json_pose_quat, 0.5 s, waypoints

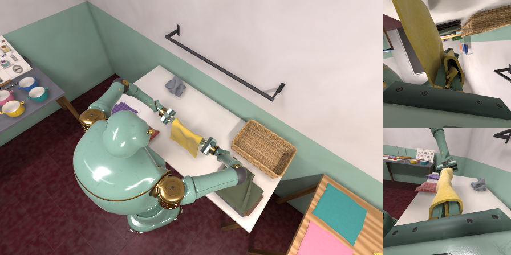R 444 -80 204, 0 99 -12, 93 4 35, 9. L 440 79 200, 0 -99 -12, 91 -5 42, 9. Base. Camera -54 -367 1288, 43 29 -86, 64 -77 6
{"right": {"position": [0.444, -0.080, 0.204], "rotation": [0.375, -0.426, -0.616, -0.546], "gripper": 0.009}, "left": {"position": [0.440, 0.079, 0.200], "rotation": [0.558, 0.631, 0.406, -0.355], "gripper": 0.009}, "base": [0.000, 0.000, 0.000]}

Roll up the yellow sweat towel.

{"right": {"position": [0.444, -0.081, 0.204], "rotation": [0.376, -0.427, -0.615, -0.545], "gripper": 0.006}, "left": {"position": [0.440, 0.080, 0.200], "rotation": [0.558, 0.630, 0.407, -0.357], "gripper": 0.007}, "base": [0.052, 0.001, 0.002]}
